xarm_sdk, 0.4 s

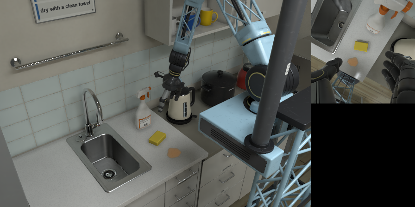R 609 23 1182, 18 11 -98, 46 -89 -2, 120, tips 0 -73 176, 30 70 178, 0 70 178, -30 70 178. Camera -418 879 2040, 67 -51 -55, -61 -80 0
arm.set_servo_cartesian([608.8, 22.8, 1182.3, -179.0, -12.0, 27.0])
arm.set_gripper_position(669)
arm.move_thumb(0.0, -72.7, 175.7)
arm.move_index(30.3, 70.5, 177.9)
arm.move_middle(0.0, 70.5, 177.9)
arm.move_ring(-30.3, 70.5, 177.9)

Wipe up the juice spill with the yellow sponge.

arm.set_servo_cartesian([612.2, 43.8, 1092.1, -183.7, -15.2, 23.6])
arm.set_gripper_position(671)
arm.move_thumb(0.0, -72.9, 176.4)
arm.move_index(30.3, 71.1, 178.3)
arm.move_middle(0.0, 71.1, 178.3)
arm.move_ring(-30.3, 71.1, 178.3)
